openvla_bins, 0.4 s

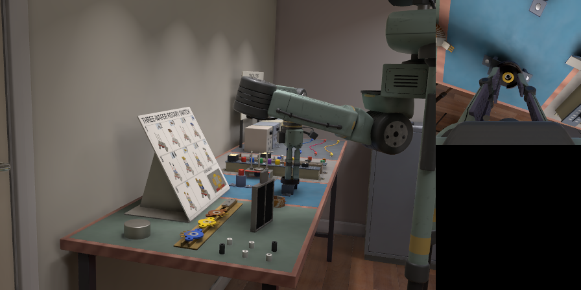R 241 91 1532, -2 99 16, -9 -16 98, 33. Base. Camera 1141, 2 -99 -16

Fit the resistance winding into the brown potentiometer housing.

121 121 107 128 126 128 160 128 128 128
